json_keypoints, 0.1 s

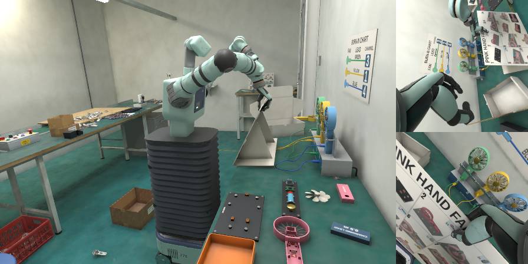R 455 -43 238, -35 0 -94, 94 -1 -35, 0, tips 17 31 104, 23 41 105, 4 42 105. L 404 305 433, 30 30 -90, -70 71 0, 13, tips 14 -22 90, 14 -57 92, 6 -37 62. Base. Camera 550 -1323 485, -32 91 -27, 95 31 -7
{"right": {"points": [496.2, -43.3, 350.6, 445.2, -42.8, 241.5, 464.0, -42.9, 234.6], "thumb": [16.9, 31.1, 104.2], "index": [22.8, 41.1, 105.3], "middle": [3.8, 42.1, 104.9]}, "left": {"points": [367.9, 269.1, 541.6, 392.6, 316.8, 433.0, 415.5, 293.5, 433.0], "thumb": [14.3, -21.5, 90.2], "index": [14.5, -56.8, 91.9], "middle": [5.6, -36.7, 62.1]}, "base": [0.0, 0.0, 0.000]}

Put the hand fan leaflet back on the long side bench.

{"right": {"points": [503.9, -42.6, 346.8, 453.1, -42.0, 237.6, 471.9, -42.1, 230.7], "thumb": [17.4, 46.1, 98.2], "index": [16.1, 29.0, 99.8], "middle": [3.9, 38.5, 103.1]}, "left": {"points": [367.7, 269.0, 541.6, 392.2, 316.8, 433.1, 415.4, 293.2, 433.0], "thumb": [13.7, -21.6, 90.2], "index": [14.5, -56.8, 91.8], "middle": [5.6, -36.7, 62.2]}, "base": [0.0, 0.2, 0.000]}
